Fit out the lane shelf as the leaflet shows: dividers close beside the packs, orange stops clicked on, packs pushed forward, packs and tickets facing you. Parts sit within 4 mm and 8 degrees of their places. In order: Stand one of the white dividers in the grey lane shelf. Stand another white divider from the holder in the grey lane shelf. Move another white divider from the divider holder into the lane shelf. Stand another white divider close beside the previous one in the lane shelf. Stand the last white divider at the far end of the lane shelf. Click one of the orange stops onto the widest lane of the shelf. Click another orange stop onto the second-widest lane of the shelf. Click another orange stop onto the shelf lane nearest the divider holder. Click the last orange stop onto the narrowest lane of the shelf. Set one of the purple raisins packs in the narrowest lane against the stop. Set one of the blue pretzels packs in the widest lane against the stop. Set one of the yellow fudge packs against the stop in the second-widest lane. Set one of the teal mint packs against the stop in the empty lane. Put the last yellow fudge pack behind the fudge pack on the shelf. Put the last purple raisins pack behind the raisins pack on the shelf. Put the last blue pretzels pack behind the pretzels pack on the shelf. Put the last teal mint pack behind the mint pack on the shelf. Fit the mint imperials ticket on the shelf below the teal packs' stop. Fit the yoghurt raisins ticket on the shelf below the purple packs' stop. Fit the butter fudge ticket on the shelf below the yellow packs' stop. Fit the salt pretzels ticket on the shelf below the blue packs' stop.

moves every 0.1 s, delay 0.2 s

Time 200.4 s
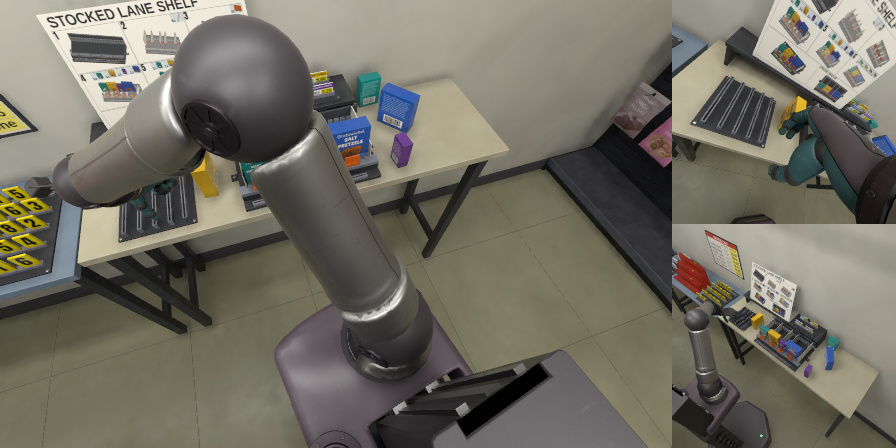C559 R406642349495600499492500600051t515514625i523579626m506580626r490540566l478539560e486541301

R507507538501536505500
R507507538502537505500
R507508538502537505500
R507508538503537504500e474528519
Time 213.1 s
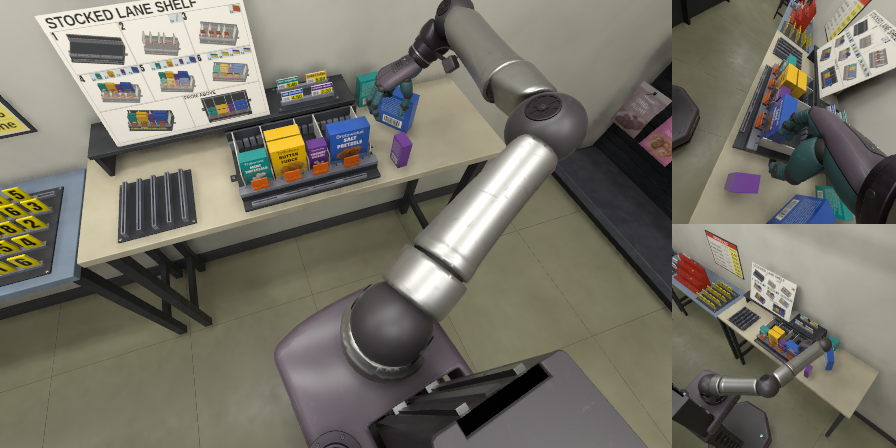C559 R538639415502600498401502484045t515517625i523576625m506576626r490540566l478539559e575583338

R512539499501492500500
R504530499
R501517499
hold
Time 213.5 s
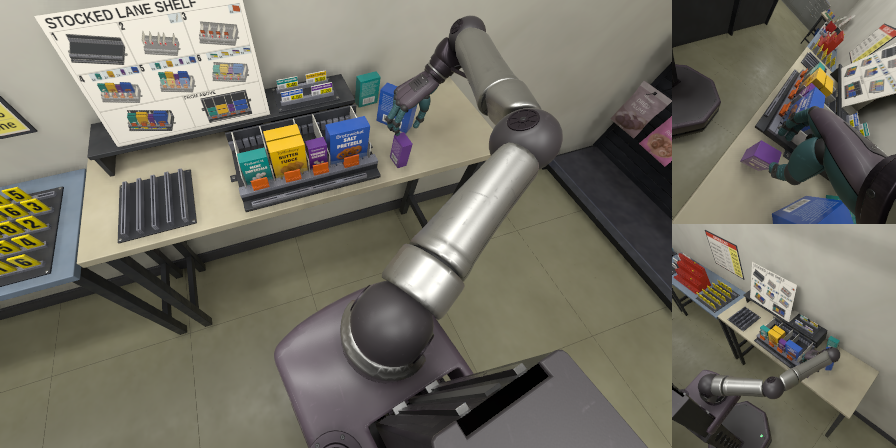C559 R549653415499600499407499462045t515517625i523576625m506576626r490540566l478539559e575594342

hold
R499499499
hold
hold
hold
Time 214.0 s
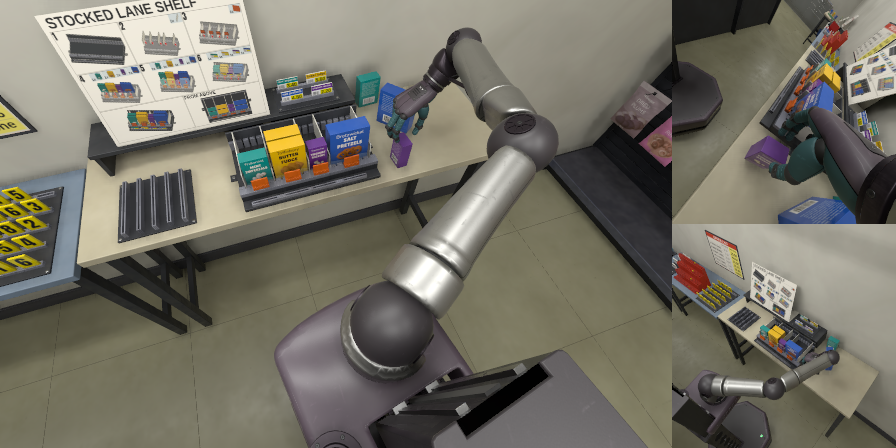C559 R549657416500600500408500462045t515517625i523576625m506576626r490540566l478539559e576596343

R499498499
hold
hold
R499499498
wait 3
R499507499
R499514499e503512501
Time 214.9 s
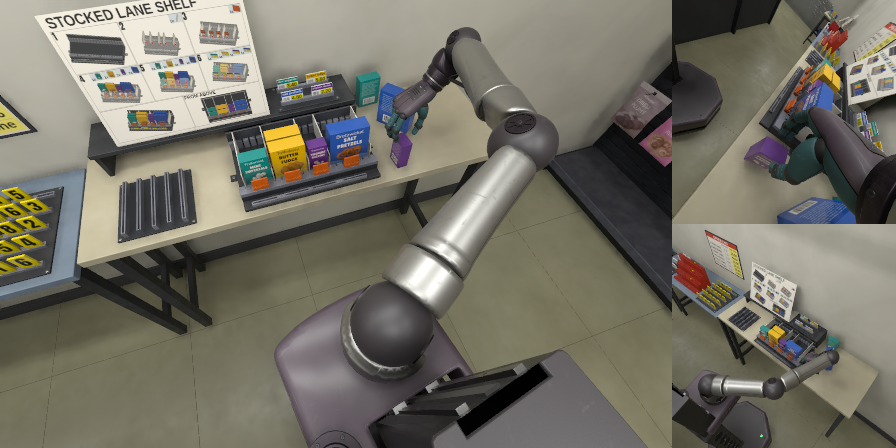C559 R549657416500600500408500462045t515517625i523576625m506576626r490540566l478539559e576595343

R499520499e503513501
R499519499500501500500t500506500i500495500m500494500
R499513499
R499507499t500506500i500495500
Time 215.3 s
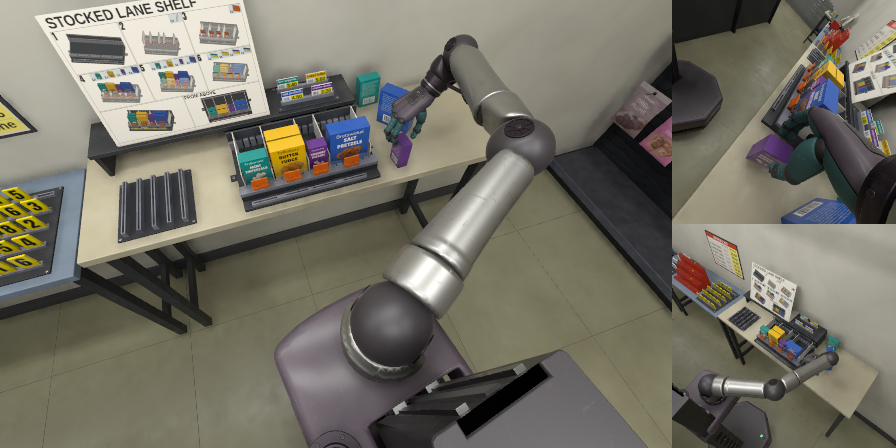C559 R549662416500600500408500462045t515517625i523576625m506576626r490540566l478539559e576598343

Rt500505500i500495500m500494500
R500500498t500505500i500495500m500494500
Rt500505500i500495500m500494500
Rt500500499i500495500m500500499
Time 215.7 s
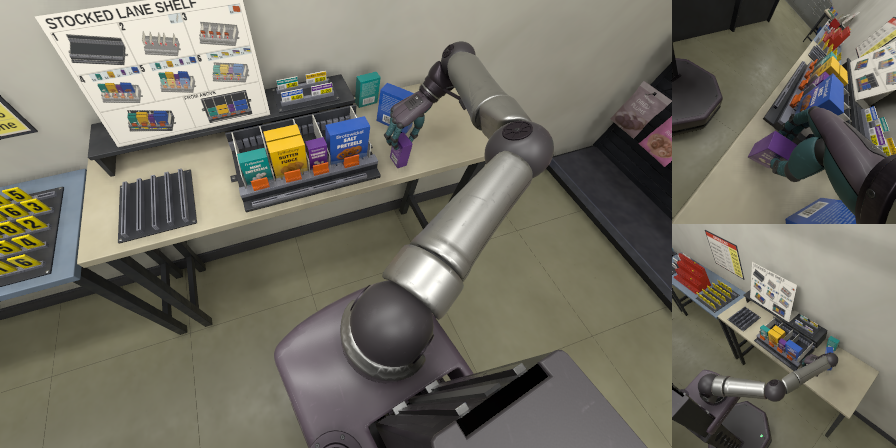C559 R549665416500600500407500463031t515523625i523570625m506569626r490540566l478539559e577600343

Rt501512497i500496499m500495498r500500499l501500499
Rt502523493i499492497m500490495r500500497l501500497
Rt503531489i498488495m500486494
Rt502529490i498487496m499485494r500500497
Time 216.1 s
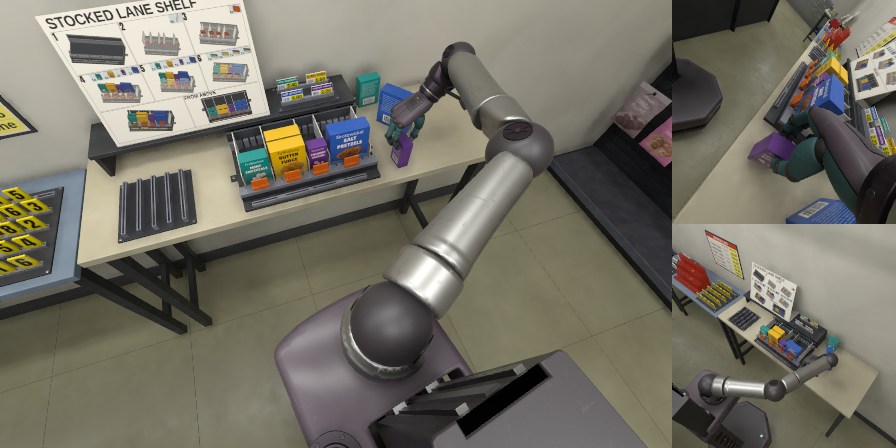C559 R549665416500600500407500463028t515524624i524567626m506567625r490540565l479539559e577600343

Rr500500497l501500498
R499497499l501500498
R499490499i499486496r500500497l500500498
R499480499r500500497l500500498
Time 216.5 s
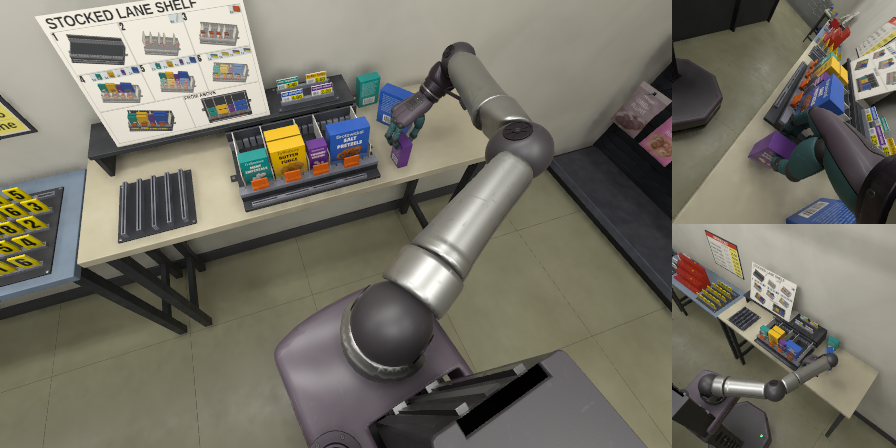C559 R549665416500600500407500463026t515526624i523567625m505567625r490540561l479539556e577600343

R499465499
R497454500500502500500r500501498l500501498
R489449508500508499500
R478451518500516498500
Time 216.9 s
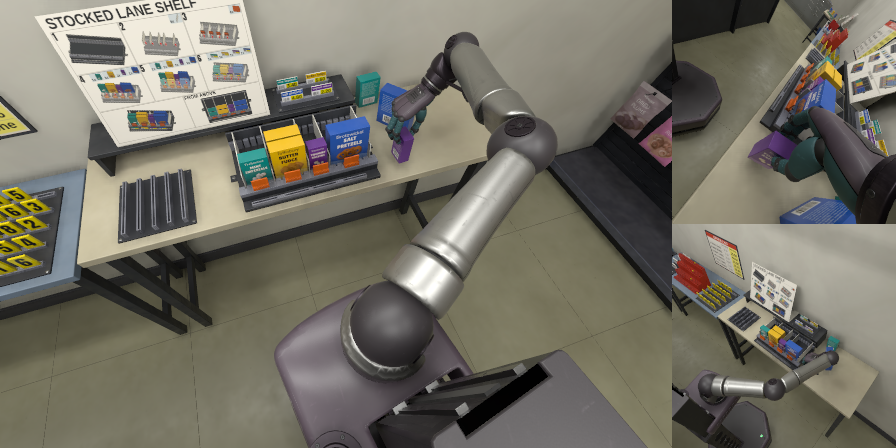C559 R549657416500600500407500463026t515526624i524567625m505567625r490540559l479539553e576597343

R465462529499524497500m500486495r499501499l500501499
R457473536498530496500e475490514
R452481538498533496500
R451483537498534497500r500501499l500501499
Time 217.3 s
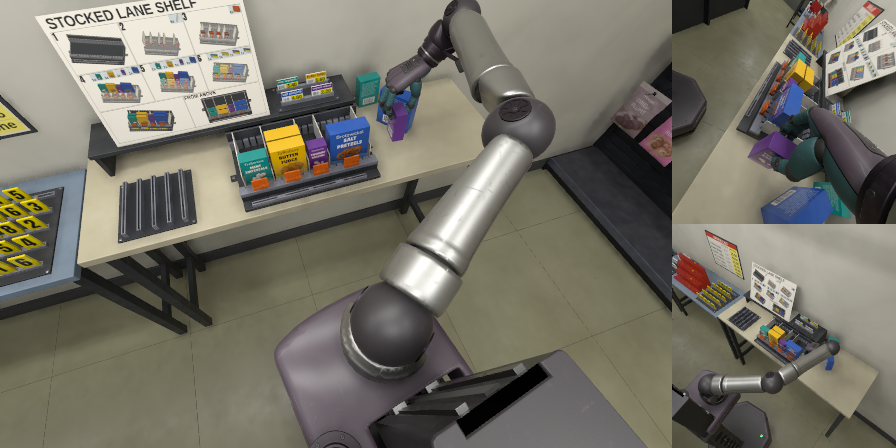C559 R541642423502600499402502482026t515526624i524567625m506567625r490541557l478541552e571589344

R452483531498535497500
R452484523498535497500
R453484512498535497500r500502499
R453484502497535498500
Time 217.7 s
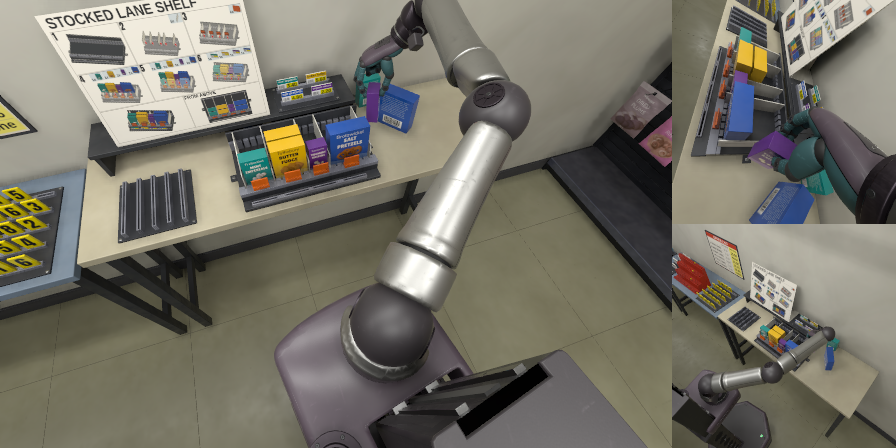C559 R525636435505600493403507522026t515526624i524567625m506567625r490542556l478542551e562586348

R454484490497535498500
R454485481497535499500
R454485472497535499500e482450470
R455485466497534500500
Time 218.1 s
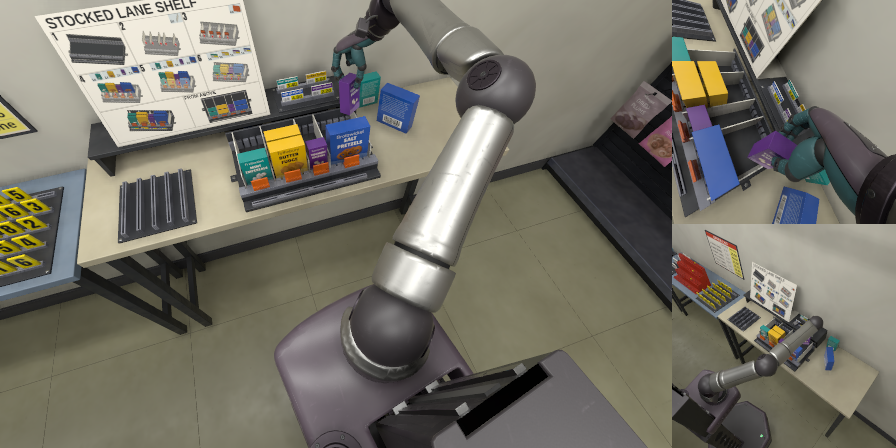C559 R508631436504599487420511559026t515526624i524567625m506567625r490543555l478542551e556574345

R458486465497532500500
R463487467497529500500
R471489473497524501500
R479492480498517501500
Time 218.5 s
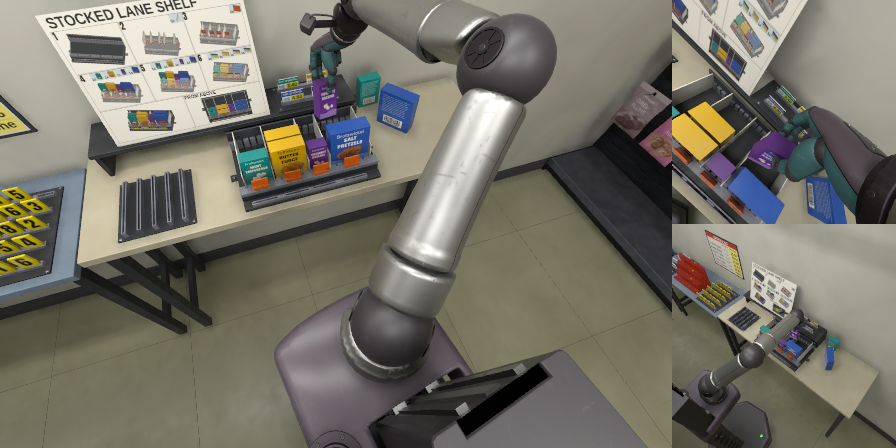C559 R493626425499598483449514585026t515526624i524567625m506567625r490543555l478542551e549557335

R489495489499510501500
R495497495499504500500
hold
R500499499
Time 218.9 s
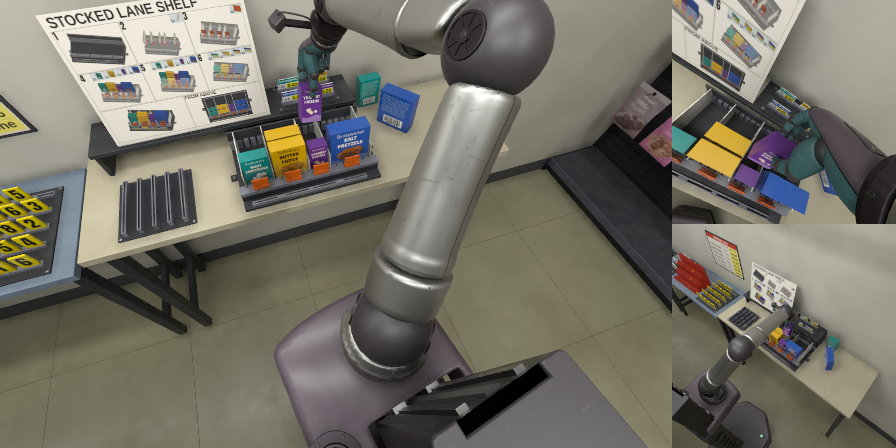C559 R486624419494598481467516593026t515526624i524567625m506567625r490543555l478542551e541548328

hold
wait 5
R501509499
R501520499
R501533499500500499500
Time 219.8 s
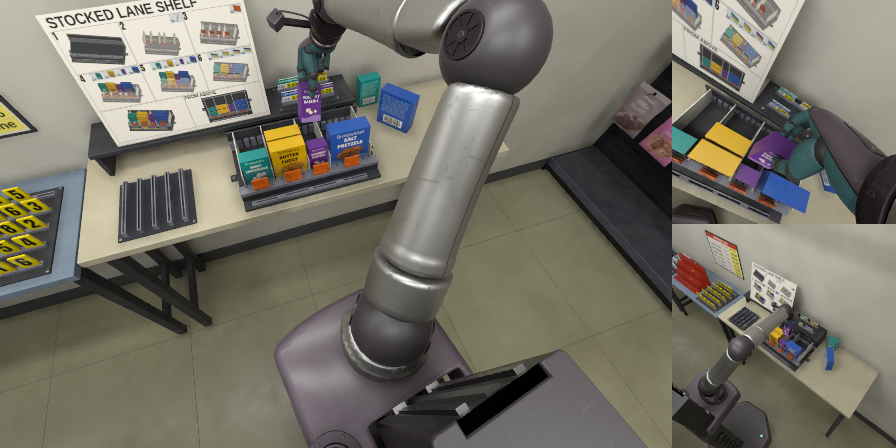C559 R486624419494598481467517593026t515526624i524567625m506567625r490543555l478542551e540548327

R500539499
R500537499e502510512
R501530499501500500500
R503518499
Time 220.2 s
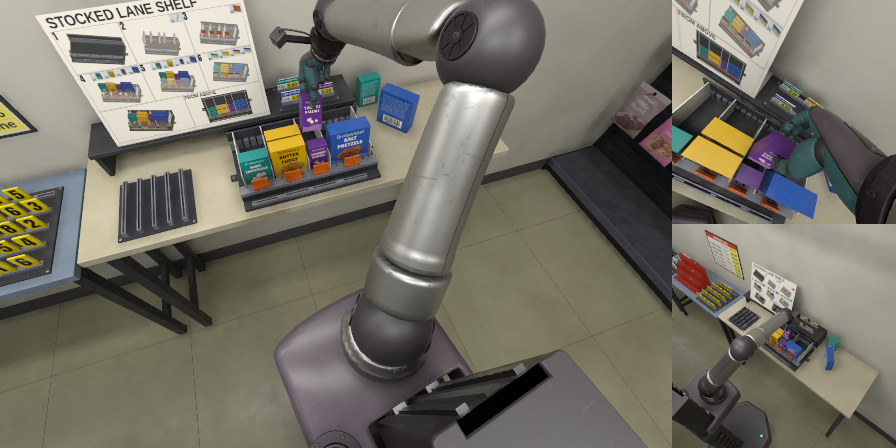C559 R486633419495598480467517593026t515526624i524567625m506567625r490543555l478542551e540549330

R504510499
R503506499
R500508498501500498500
R497515496502500496500
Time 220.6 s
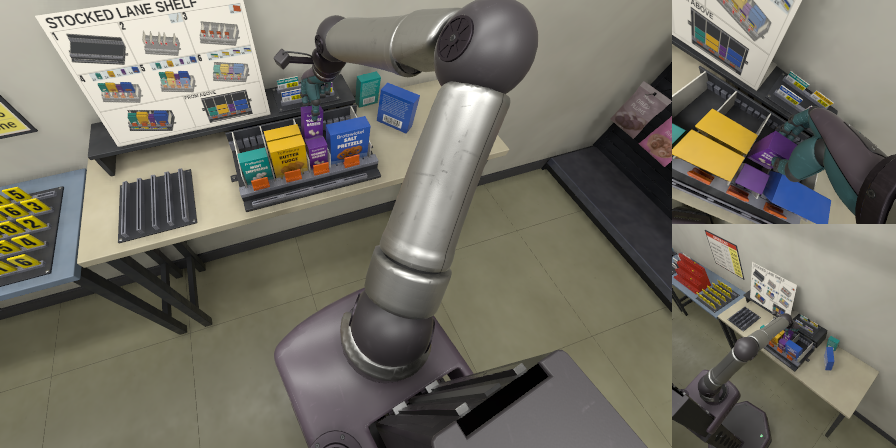C559 R486642419495598481467516593026t515526624i524567625m506567625r490543555l478542551e541552333

R495522495502500493500
R494527494502500492500
R494529494502500493500
R496526495502500495500
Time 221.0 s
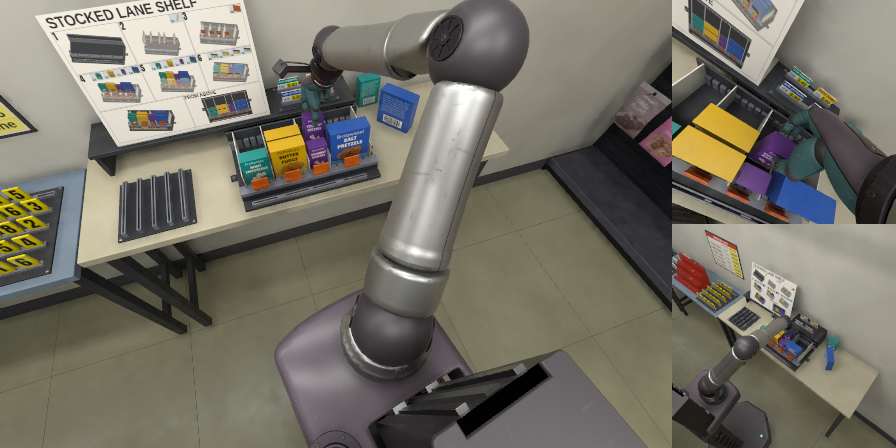C559 R486647418499598482468516593026t515526624i524567625m506567625r490543555l478542551e538552334

R499520496
hold
R501504498
hold
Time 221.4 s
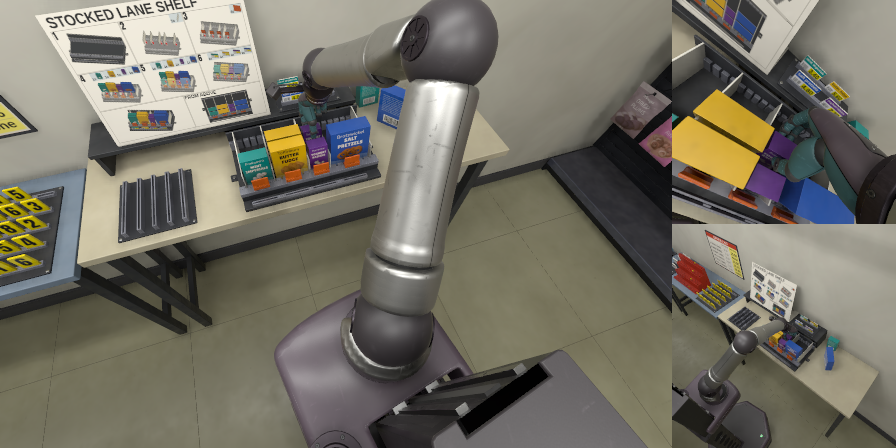C559 R485656417506599484469517594026t515526624i524567625m506567625r490543555l478542551e532552336

hold
Rt502521494i498489497m500489496
Rt501507499i499496499m500496499
Rt500499500i500501500m500501500
Rt500497500i501503500m500503500
hold
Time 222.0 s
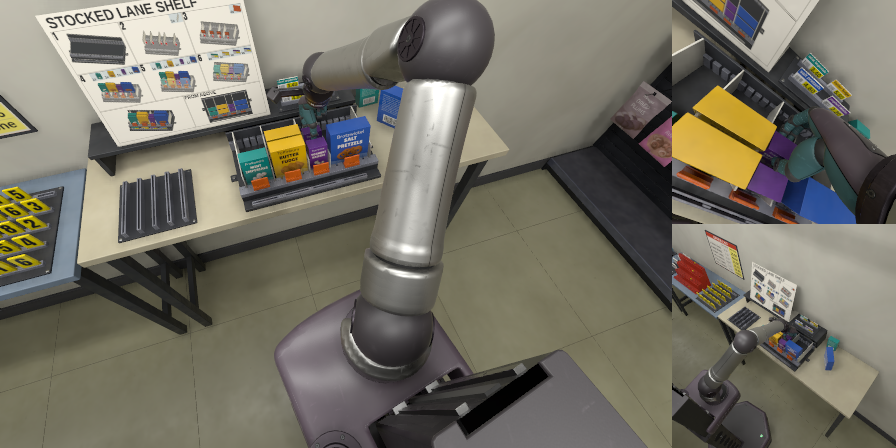C559 R485657417506599485469517594027t515525624i523567625m506567625r490543555l478542551e531553336

Ri500502500
Rt500498500i500502500m500503500
R500498500i500501500m500502500
R500496500
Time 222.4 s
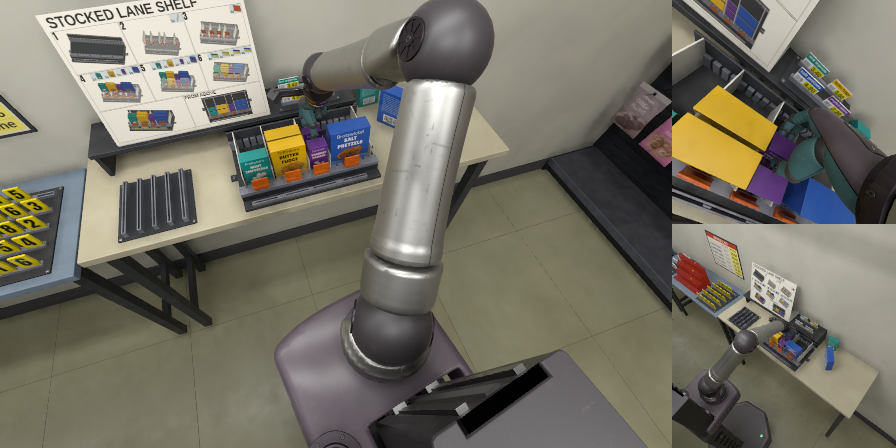C559 R485657417506599484469517594033t515523624i524570625m506570625r490543555l478542551e531553336

R500493500
R500490499
R501490498
R501491497
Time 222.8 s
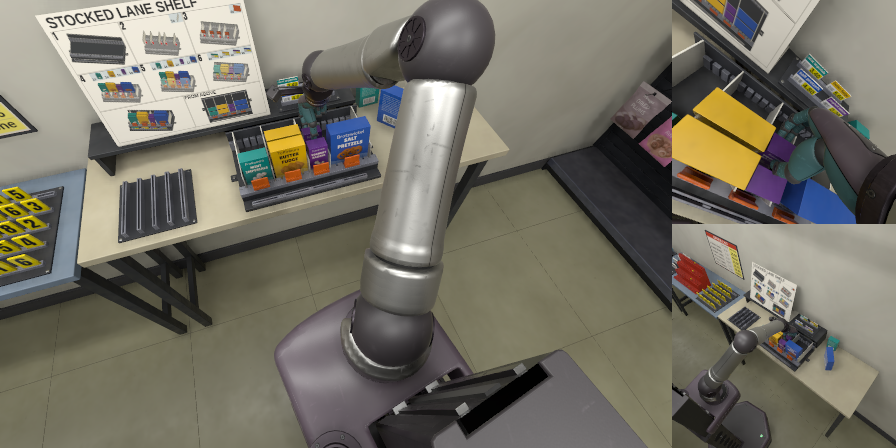C559 R485656417506599484469517594036t515521624i524571625m506572625r490543555l478542551e531552336

R502493497
R502494496
R502493497
R501492498
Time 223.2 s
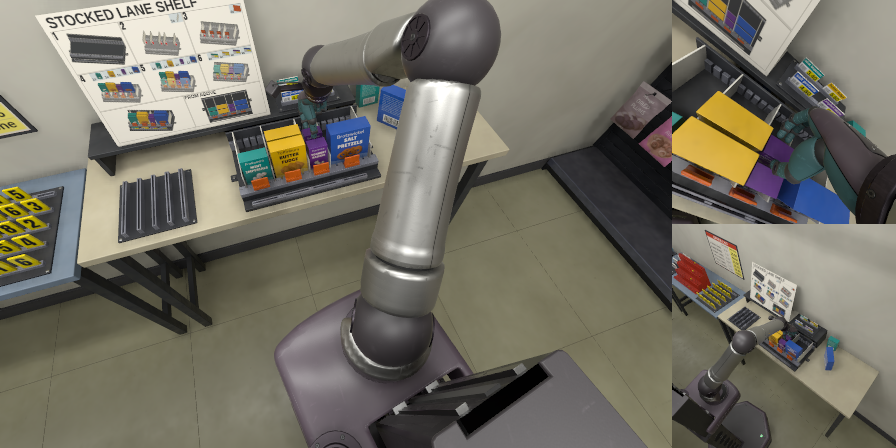C559 R485653416506599485469517594036t515521624i524571625m506572625r490543555l478542551e532551334

hold
R500496499r500499502l500500502
Ri500501500r500498506l501498505
Rr500498504l501497505
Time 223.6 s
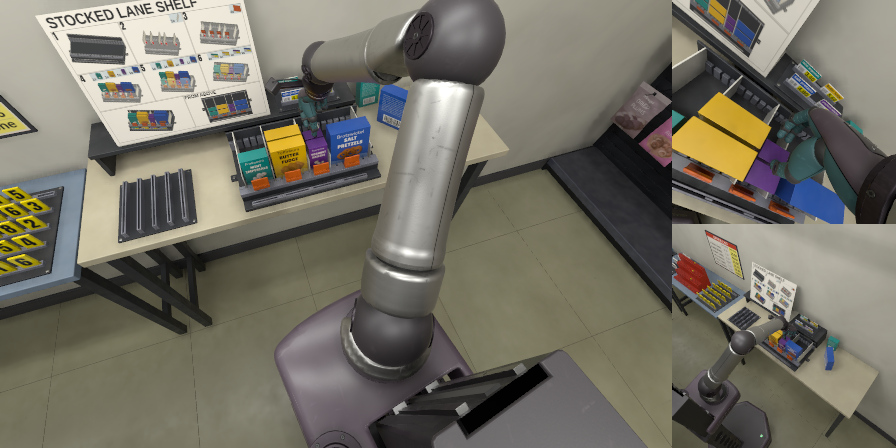C559 R485651416506599484469517594036t515521624i524571625m506572625r490543555l478542551e532550333

Rr500498507l501498505
R500498499l500500503
R500491499r500499505l500500503
R500482499r500500502
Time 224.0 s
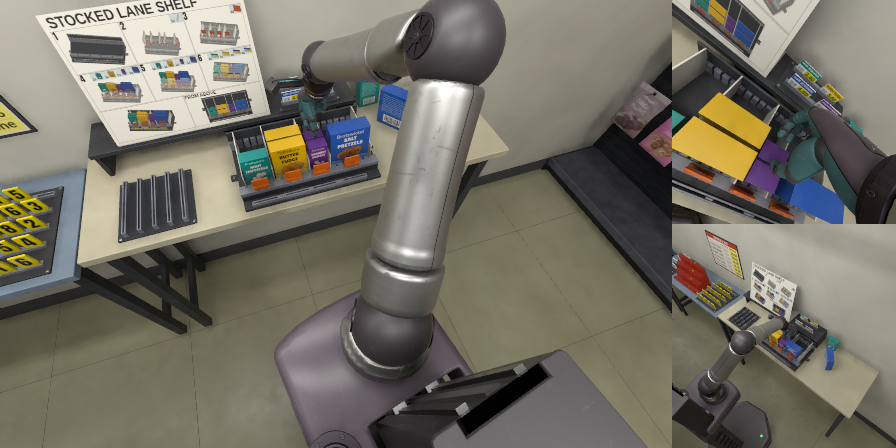C559 R485651416506599484469517594036t515521624i524572625m506572625r490540562l479539557e532550333

R501471499
R501465499e506493489
R501467499
R500473499
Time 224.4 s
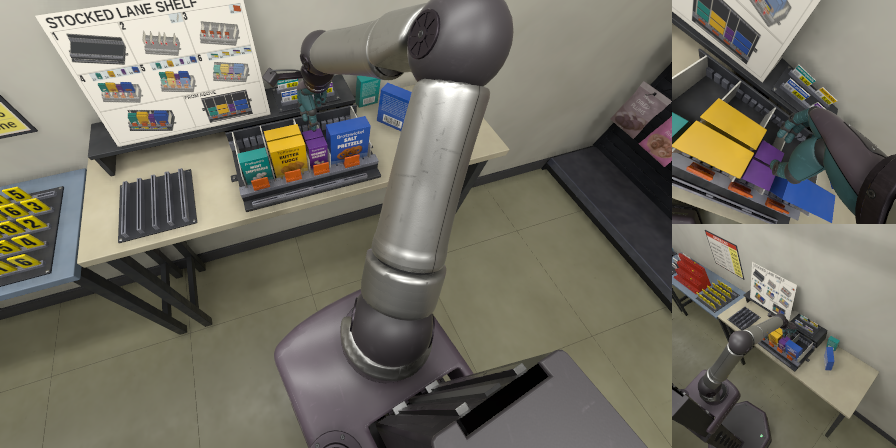C559 R485645416506599485469516594036t515521624i524572625m506572625r490540566l478539559e533549331

R500484499
hold
Rr500500501
hold
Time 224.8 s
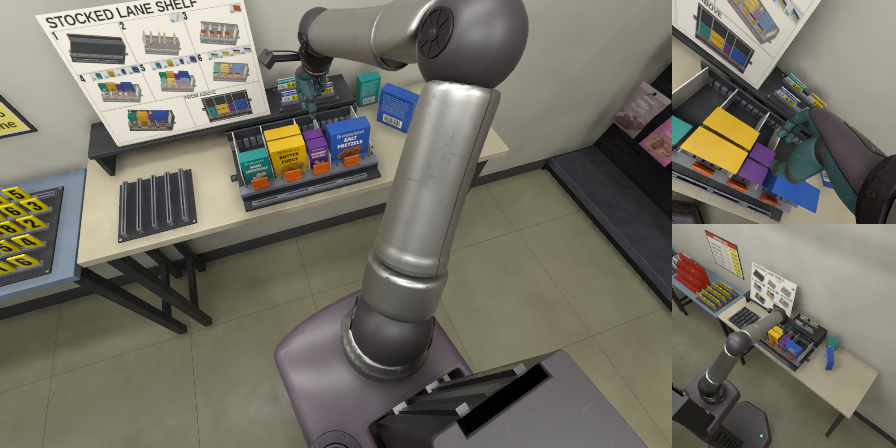C559 R485636416506599485469517594036t515521624i524572625m506572625r490540566l478539559e534546328

hold
B500497500
B500491500
B501481500
B501470500
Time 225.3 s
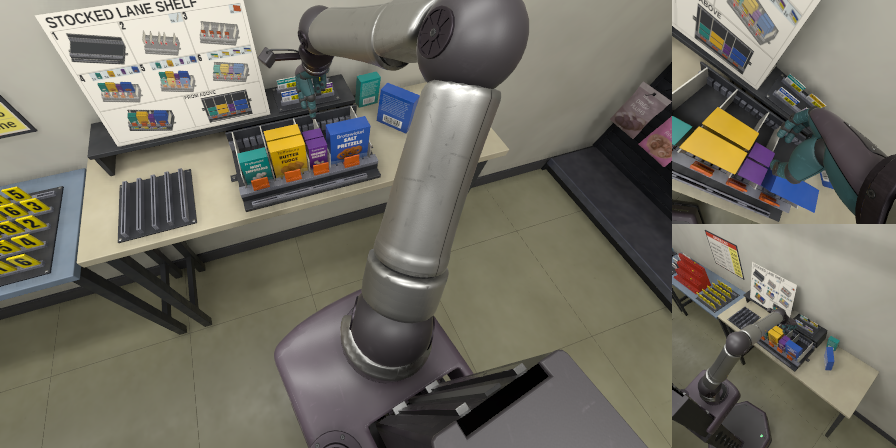C559 R485636416506599485469517594036t515521624i524572625m506572625r490540566l478539559e534546328

B501460500
B501452499
B502445499
B502439500
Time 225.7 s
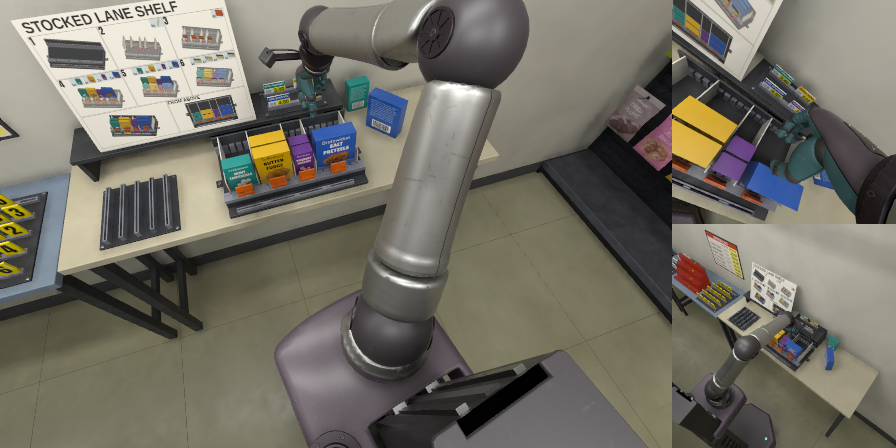C559 R485636416506599484469517594036t515521624i524572625m506572625r490540566l478539559e533546327

B502434500
B502431499
B502429499
B502429500
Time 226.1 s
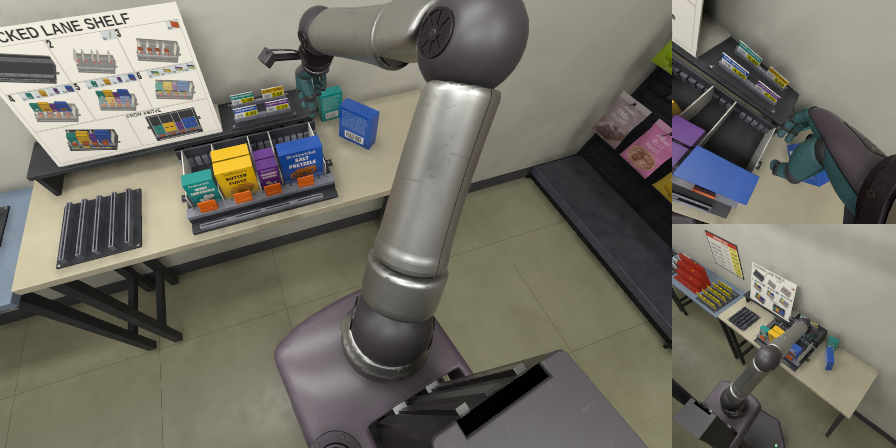C559 R485636416506599484469517594036t515521624i524572625m506572625r490540566l478539559e531546326

B502430500
B502433499
B502438499
B502444500
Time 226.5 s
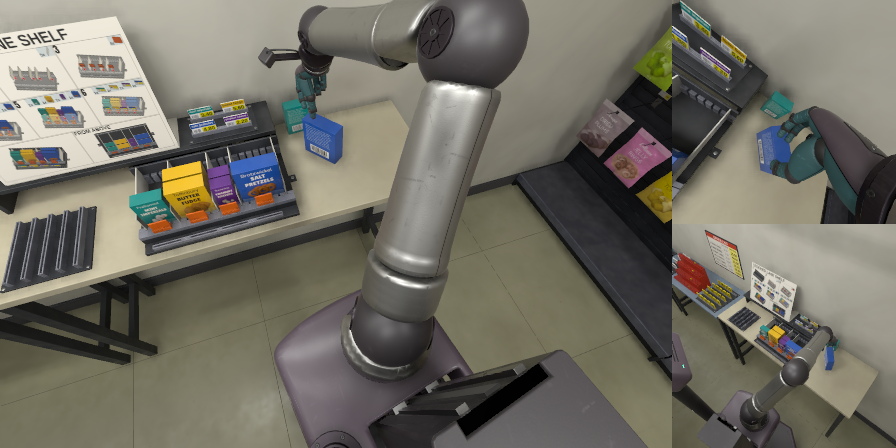C559 R485636416506599484469517594036t515521624i524572625m506572625r490540566l478539559e531546326

B502451500
B502459500
B501469500
B500479500
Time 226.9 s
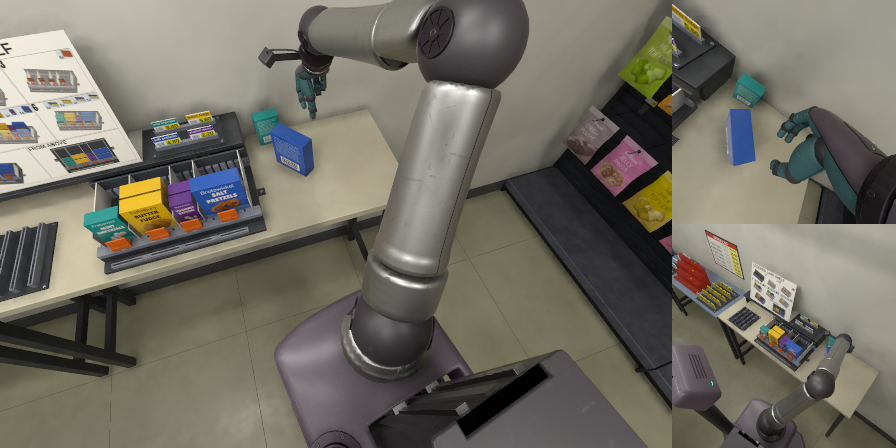C559 R485636416506599484469517594036t515521624i524572625m506572625r490540566l478539559e532546326

B500489500
hold
hold
hold
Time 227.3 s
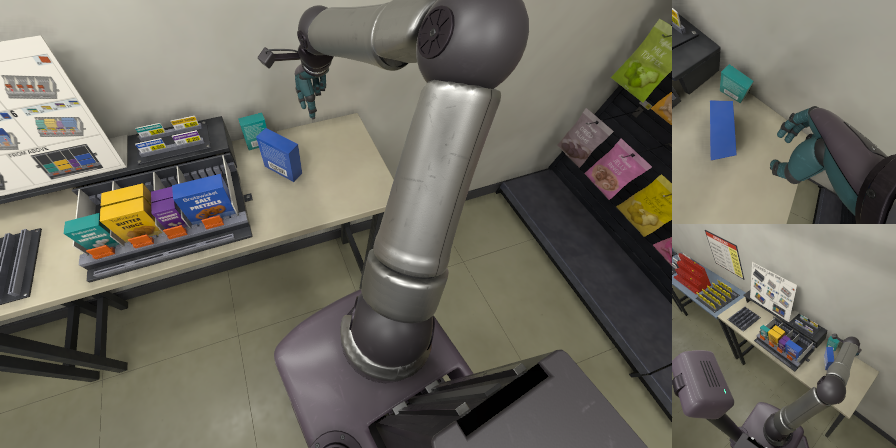C559 R485636416506599484469517594036t515521624i524572625m506572625r490540566l478539559e533546327

hold
R501499499500499500500t500499500i500501500m500502500
R499500498501495500500t500491500i500510500m500510500
R496500497501489500500
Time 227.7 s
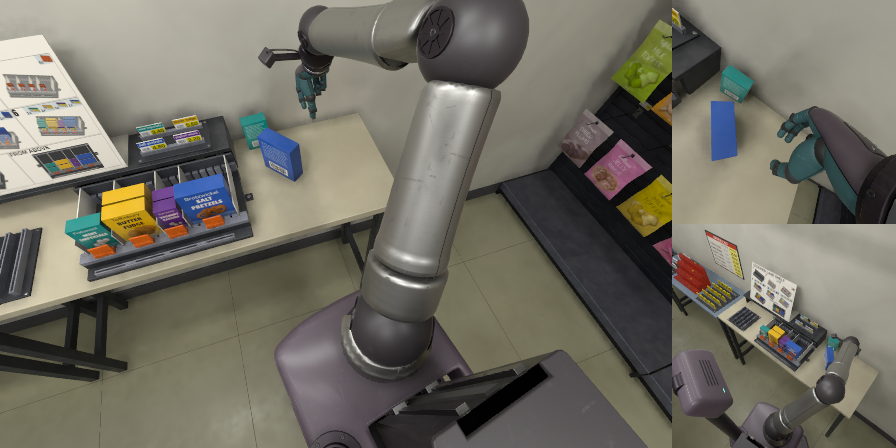C559 R485636416506599484469517594036t515521624i524572625m506572625r490540566l478539559e534546328

R493502496501480501500
R491502495502473501500
R490503495502468502500
R489503494502466502500
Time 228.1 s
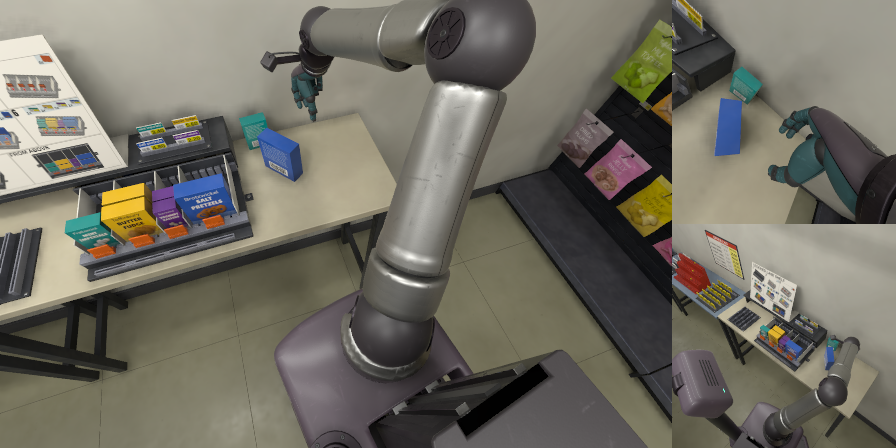C559 R483636415508599486455516588054t515513624i524582625m506582625r490540566l478539559e537547329

R488503494502465502500
R488504493502464502500e529533523
R488503494501464503500e525536524
R488504494501463503500e520538525
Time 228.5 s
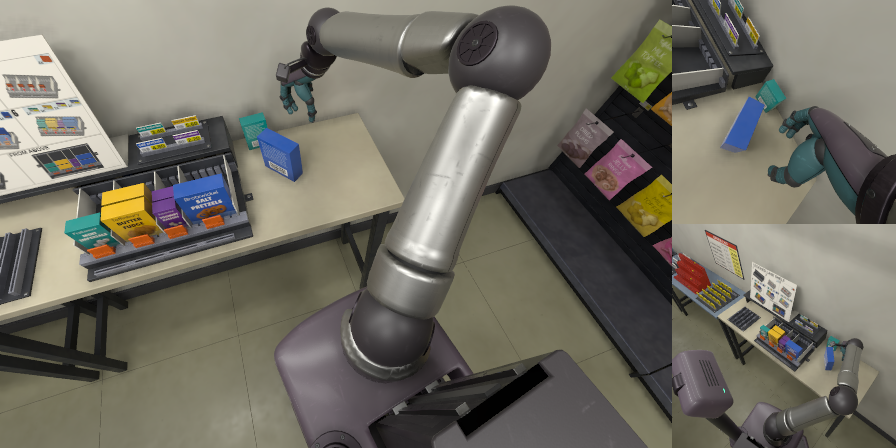C559 R479638414510599493423513563055t515512624i524582625m506582625r490540566l478539559e546554334

R488503494501464503500e512537525
R488503494501464503500
R488503494500464503500
R488504494499463503500
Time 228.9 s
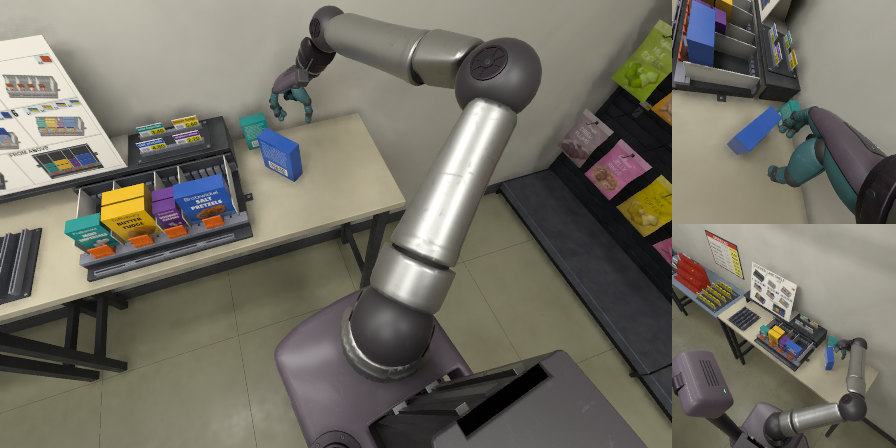C559 R475639412509600499404509525055t515512624i524582625m506582625r490540566l478539559e553567342

R488504493499463503500
R488504494499464503500
R489503494499464502500
R488503494499464502500
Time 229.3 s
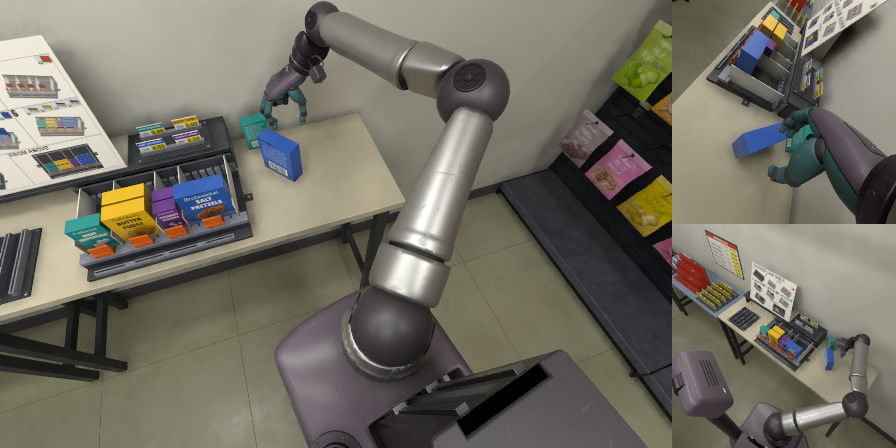C559 R471641410506600501402506481055t515512624i524582625m506582625r490540566l478539559e552578350

R488503494499464502500
R488504494498464502500
R489507495498466502500
R490512495498470501500
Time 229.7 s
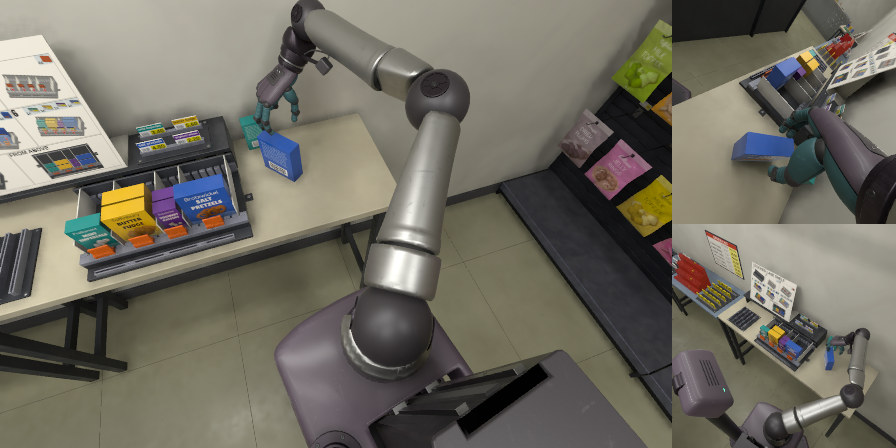C559 R467642409502600502419503441055t515512624i524582625m506582625r490540566l478539559e542587357

R493517496499479500500e473520509
R496519497499488500500
R499515498
R501508499500499500500
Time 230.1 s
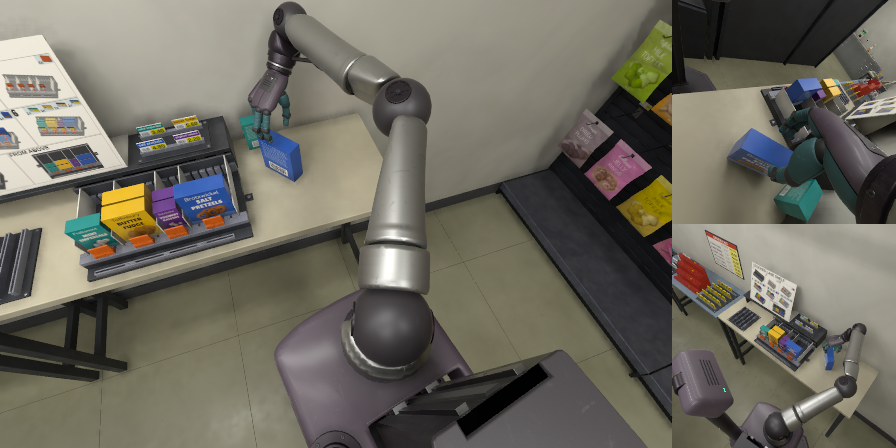C559 R463646407500600500443500418055t515512624i524582625m506582625r490540566l478539559e530594362

hold
hold
hold
R500507499
R500514499
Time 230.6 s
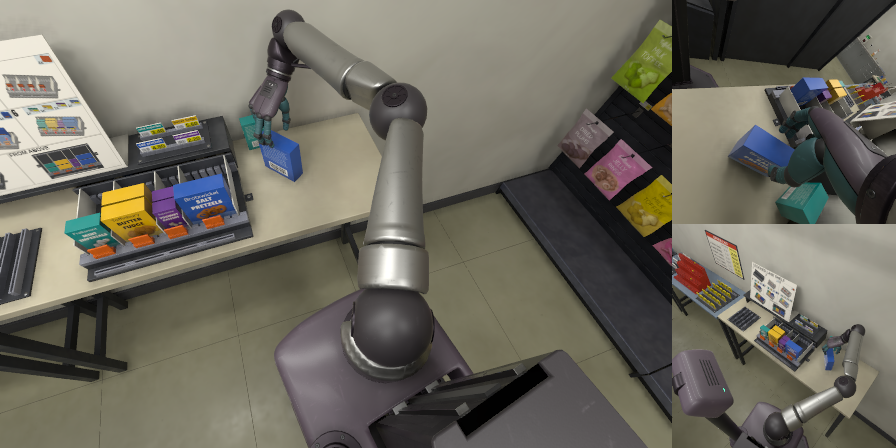C559 R463649407500600500445500417055t515512624i524582625m506582625r490540566l478539559e529596363

R500520499
R500519499t500506500i500495500m500495500
R501513499
R501507499i500495500m500495500
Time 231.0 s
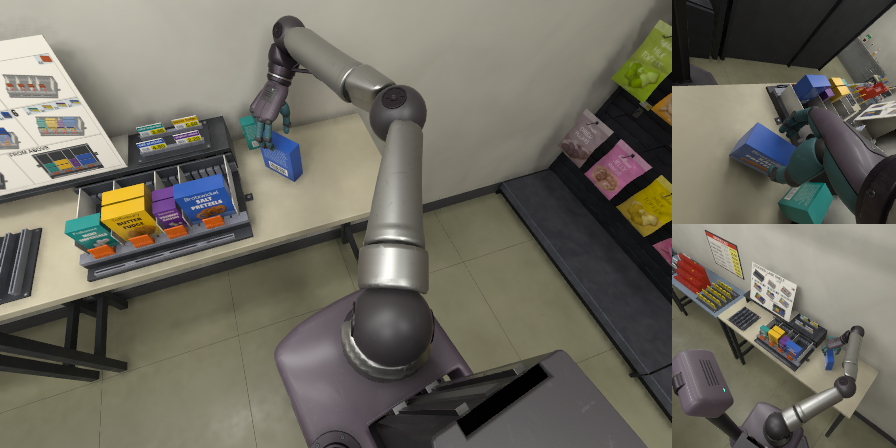C559 R463653407500600500444500417055t515512624i524582625m506582625r490540566l478539559e529598363

Rt500504500i500495500m500495500
Rt500504500i500495500m500495500
Ri500495500m500495500
Rt500499500i500499500m500499500
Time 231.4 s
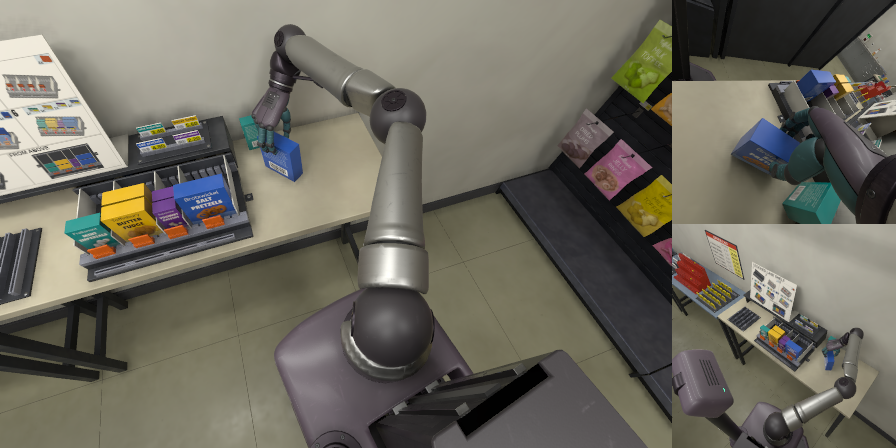C559 R463657407500600500444500417044t515518624i524576625m506576625r490540566l478539559e529599363

Rt501510498i499496499m500495498r500500499
Rt502521495i499492498m500491497r500500497l501500498
Rt502529491i498487497m500487495
Rt502528492r500500497l501500497
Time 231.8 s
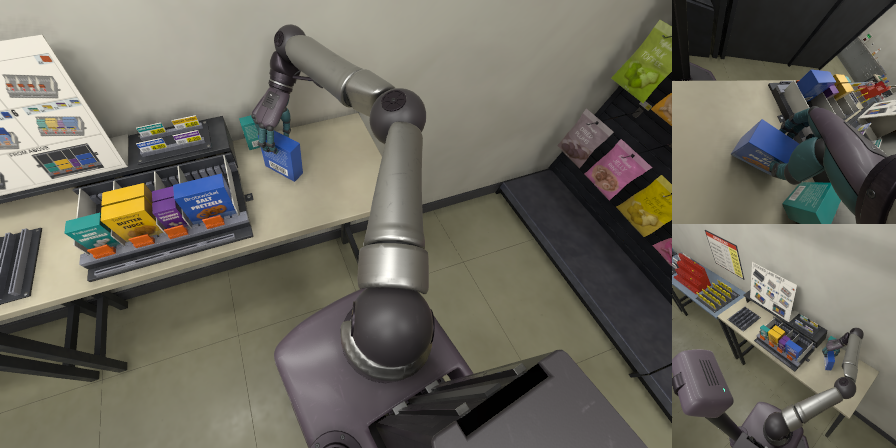C559 R463657407500600500444500417040t515519624i524573625m506573625r490540566l478539559e529599363

Ri498486497m499486495r500500497
R500497499r500500497l500500498
R500489499i499486497r500500497l500500498
R500478499m500486496r500500497l500501498
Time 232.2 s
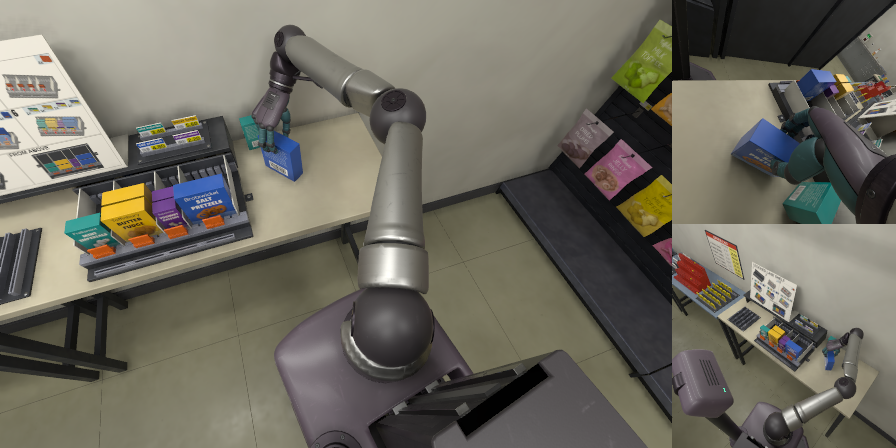C559 R463657407500600500444500417037t515522624i523573625m506573625r490540563l479539556e529600363

R500462498
R498450498500502500500r500501497l500501498
R490448497501511499500
R480453496501521499500e502477493
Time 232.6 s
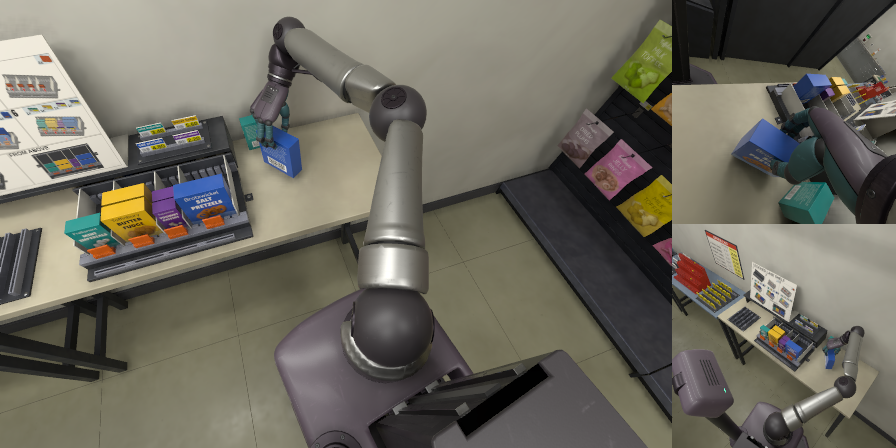C559 R463651407500600500444500417036t515521624i524573625m506573625r490540559l479540554e529597363

R472466495501530498500t502528492r499501499l500501498
R468477495501535498500
R467485494500536498500
R467487494500537498500r500502499
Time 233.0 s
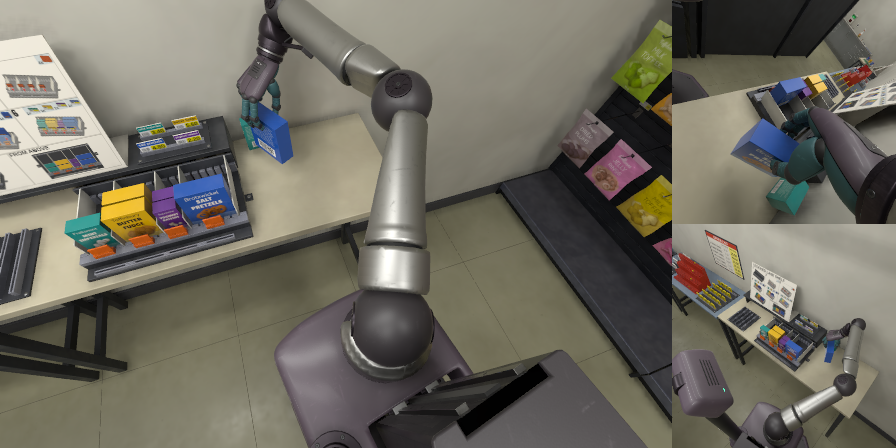C559 R458635407501600501429502430036t515521624i524572625m506572625r490541557l478541552e529588360

R467488493500537499500
R468488492501537499500
R470488490500537498500e499469482
R472487487500537498500
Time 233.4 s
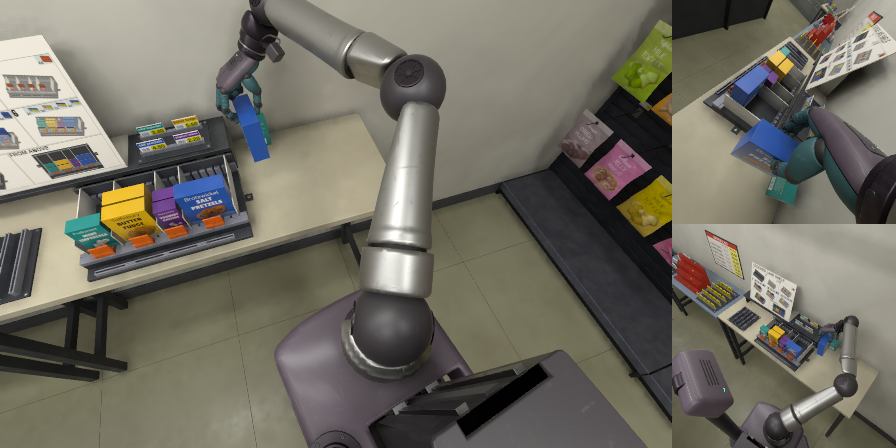C559 R446630405505600499406504466036t515521624i524573625m506573625r490543556l478542551e531579356

R474487485500537498500
R475488483500537499500
R477488481499537499500
R478488478499537499500
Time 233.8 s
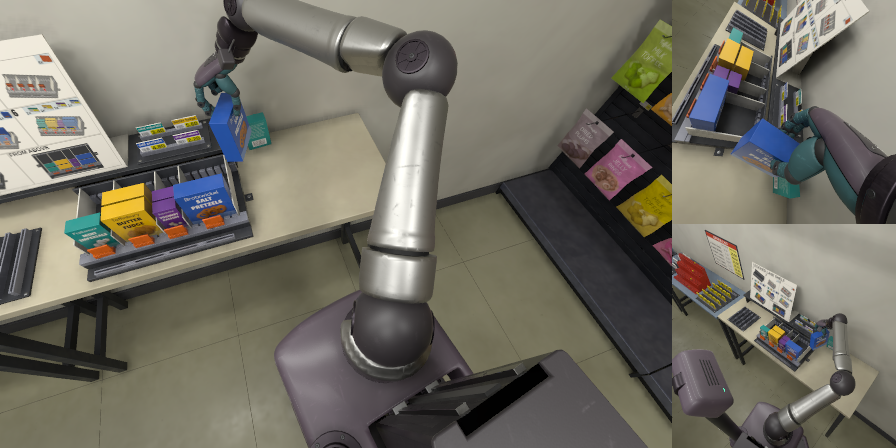C559 R436626401507600496401507510036t515521624i524573625m506573625r490543556l478542551e530567349

R481487476499537499500
R482486474499537499500
R483486473498537499500e469470460
R484487473498537500500e469477464
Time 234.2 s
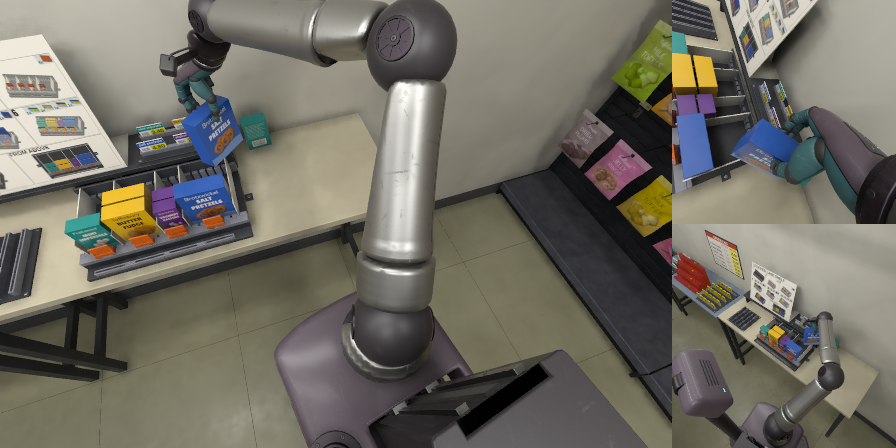C559 R428623394506600492415509551036t515521624i524573625m506573625r490543556l478542551e522553337

R485488475498535500500
R487489476498532500500
R490490481499525500500
R493492486499519500500
